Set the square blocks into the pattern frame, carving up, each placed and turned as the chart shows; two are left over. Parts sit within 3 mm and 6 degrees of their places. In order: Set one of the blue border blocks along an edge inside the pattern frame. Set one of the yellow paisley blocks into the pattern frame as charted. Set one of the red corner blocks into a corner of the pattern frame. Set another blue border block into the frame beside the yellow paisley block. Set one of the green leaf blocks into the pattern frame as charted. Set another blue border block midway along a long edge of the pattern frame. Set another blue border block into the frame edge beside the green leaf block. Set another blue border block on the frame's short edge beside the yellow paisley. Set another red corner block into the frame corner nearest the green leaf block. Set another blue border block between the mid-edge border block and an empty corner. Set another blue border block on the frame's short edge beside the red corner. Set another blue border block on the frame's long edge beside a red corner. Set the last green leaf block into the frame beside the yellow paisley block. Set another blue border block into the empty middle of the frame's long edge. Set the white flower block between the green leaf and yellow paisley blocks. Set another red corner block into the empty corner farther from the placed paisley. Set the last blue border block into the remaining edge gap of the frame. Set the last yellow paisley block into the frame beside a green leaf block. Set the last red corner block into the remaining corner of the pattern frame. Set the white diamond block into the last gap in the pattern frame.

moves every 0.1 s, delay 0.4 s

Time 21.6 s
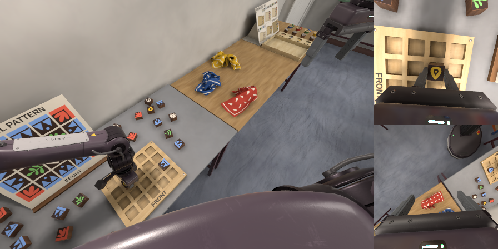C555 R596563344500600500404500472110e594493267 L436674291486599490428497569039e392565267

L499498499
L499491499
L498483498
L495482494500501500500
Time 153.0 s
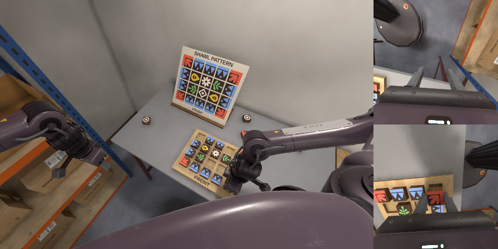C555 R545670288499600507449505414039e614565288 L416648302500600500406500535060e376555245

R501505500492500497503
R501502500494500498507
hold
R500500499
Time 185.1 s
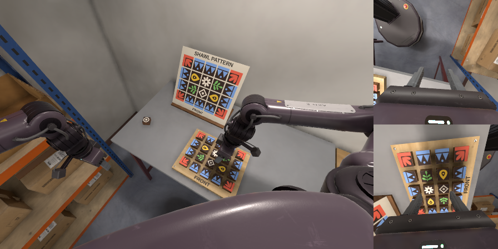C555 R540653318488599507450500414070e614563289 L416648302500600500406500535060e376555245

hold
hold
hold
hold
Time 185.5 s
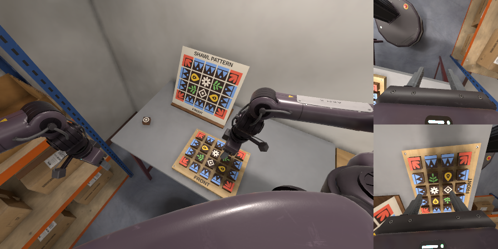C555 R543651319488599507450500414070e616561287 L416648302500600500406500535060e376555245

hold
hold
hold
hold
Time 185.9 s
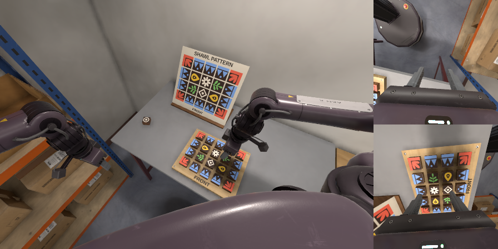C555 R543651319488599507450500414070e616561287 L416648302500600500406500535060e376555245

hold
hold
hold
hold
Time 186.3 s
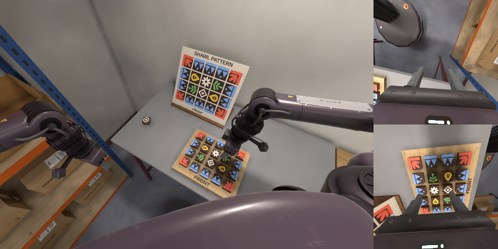C555 R543651319488599507450500414070e616561287 L416648302500600500406500535060e376555245

done
